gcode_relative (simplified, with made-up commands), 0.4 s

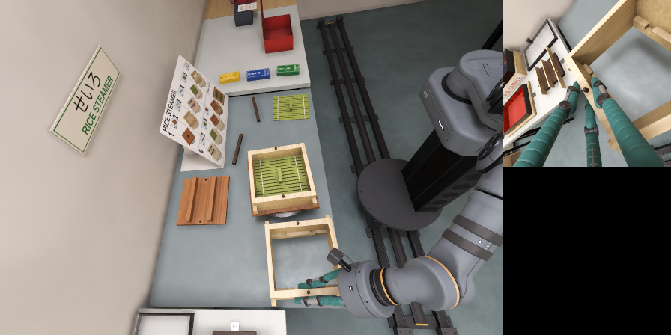R 589 557 133, 70 7 -71, 8 -100 -2, 26. Base. Camera 615 580 813, 15 -51 -85, -99 -3 -16

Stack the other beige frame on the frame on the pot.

G91 G1 X1.7 Y-8.3 Z89.3 A0.0 B0.0 C0.0 S0.0
